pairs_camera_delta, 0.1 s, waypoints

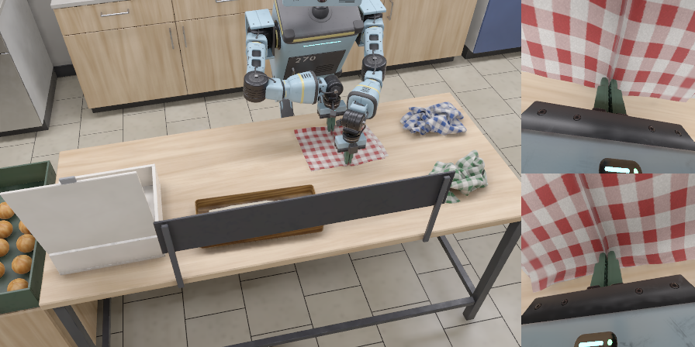R 298 -193 2094, 5 75 66, -98 16 -10, 2. L 347 -52 1953, 3 69 72, 98 -16 11, 2. Base. Camera 1386, -3 -70 -71

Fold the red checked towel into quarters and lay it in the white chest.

R: position x=-1 y=-15 z=-13 rotation rx=+0.1 ry=-0.5 rz=-0.4 grip=-2 | L: position x=-1 y=-15 z=-12 rotation rx=-0.1 ry=-0.2 rz=-0.6 grip=-1 | base forward=+0 left=+0 turn_left=+0.0
